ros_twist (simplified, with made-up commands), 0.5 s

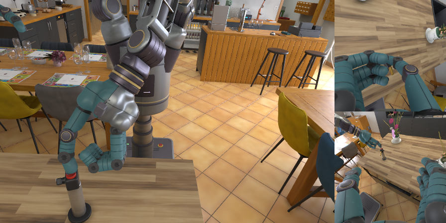R 538 -515 442, 73 50 -47, 50 -86 -14, 202, tips 0 -119 232, 37 116 235, 0 116 235, -37 116 235. L 902 -117 217, 41 -50 -76, -19 -87 46, 0, tips 0 -2 232, 37 -18 173, 0 -18 173, -37 -18 173. Camera 1303 85 626, -86 6 -51, 2 100 7

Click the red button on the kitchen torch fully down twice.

right_twist: {linear: {x: -0.002, y: 0.001, z: 0.001}, angular: {x: 0.00, y: 0.00, z: 0.00}}
right_gripper: {position: 0.202}
right_thumb: {thumb_x: 0.000, thumb_y: 0.000, thumb_z: 0.000}
right_index: {index_x: 0.000, index_y: 0.000, index_z: 0.000}
right_middle: {middle_x: 0.000, middle_y: 0.000, middle_z: 0.000}
right_ring: {ring_x: 0.000, ring_y: 0.000, ring_z: 0.000}
left_twist: {linear: {x: -0.003, y: 0.003, z: -0.036}, angular: {x: 0.00, y: 0.00, z: 0.00}}
left_gripper: {position: 0.000}
left_thumb: {thumb_x: 0.000, thumb_y: 0.005, thumb_z: -0.001}
left_index: {index_x: 0.000, index_y: 0.000, index_z: 0.000}
left_middle: {middle_x: 0.000, middle_y: 0.000, middle_z: 0.000}
left_ring: {ring_x: 0.000, ring_y: 0.000, ring_z: 0.000}
